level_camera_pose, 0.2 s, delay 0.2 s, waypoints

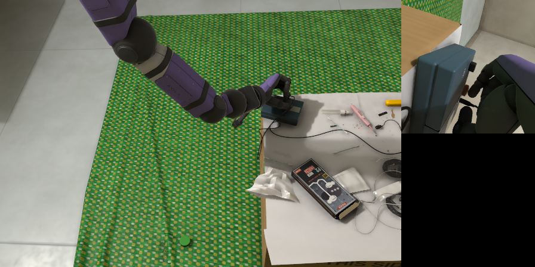R 195 872 778, 89 45 -6, 5 3 100, 3, tips 17 32 104, 18 63 105, 6 36 86, -8 32 78, -18 33 70. Base. Camera 1224, -7 79 61, 100 9 0
R549718444589545494505503600003t500500500i500500500m500500500r500500500l500500500 B500500500

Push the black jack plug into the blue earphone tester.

R549718444589545494505503600002t500499500r500500499
